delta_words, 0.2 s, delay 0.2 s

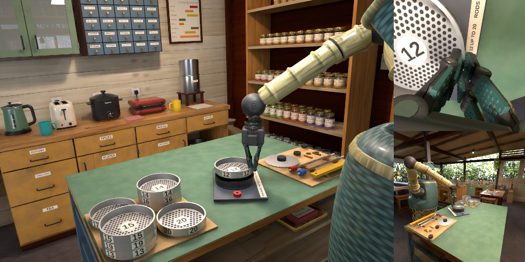R 190 439 1036, -2 100 -1, 97 1 -24, 6. Camera 529, -2 27 96, 100 6 0

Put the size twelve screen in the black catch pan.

R down 4 near 1 tipaway 0 close 6
